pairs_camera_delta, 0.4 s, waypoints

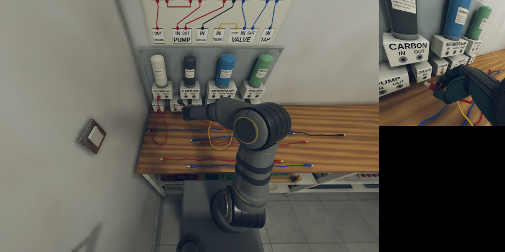R 25 -83 752, -31 16 94, 82 -45 35, 9, tips 14 31 103, 20 52 105, 5 52 105. Base. Head 0 52. Camera 1537, 0 -61 -79

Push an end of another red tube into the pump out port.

position x=-54 y=-20 z=+6 rotation rx=-1.8 ry=+9.5 rz=+16.0 grip=-9 thumb thumb_x=+1 thumb_y=+11 thumb_z=-4 index index_x=-1 index_y=-7 index_z=-2 middle middle_x=+0 middle_y=-8 middle_z=-4 | base forward=+0 left=+0 turn_left=+0.0 | head pan=-0.3 tilt=-0.1
